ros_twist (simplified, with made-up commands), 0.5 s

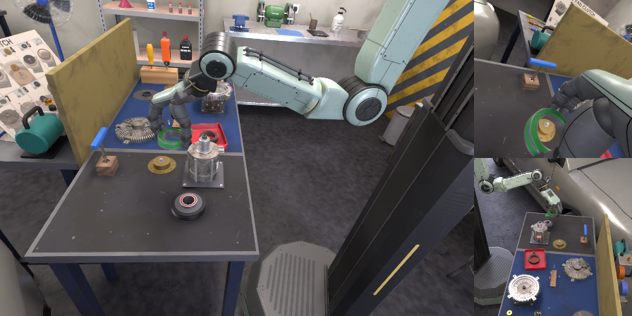R 568 120 199, 1 1 -100, 94 -33 0, 67, tips 20 11 149, 31 97 150, 8 97 150, -13 52 67. Base. Camera 291 645 582, 14 -78 -61, -96 -25 9

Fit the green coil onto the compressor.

twist: {linear: {x: -0.048, y: -0.079, z: 0.000}, angular: {x: -0.01, y: 0.00, z: -0.70}}
gripper: {position: 0.053}
thumb: {thumb_x: 0.000, thumb_y: 0.000, thumb_z: 0.000}
index: {index_x: 0.000, index_y: 0.000, index_z: 0.000}
middle: {middle_x: 0.000, middle_y: 0.000, middle_z: 0.000}
ring: {ring_x: 0.000, ring_y: 0.000, ring_z: 0.000}
cmd_vel: {linear: {x: 0.000, y: 0.000}, angular: {z: 0.000}}
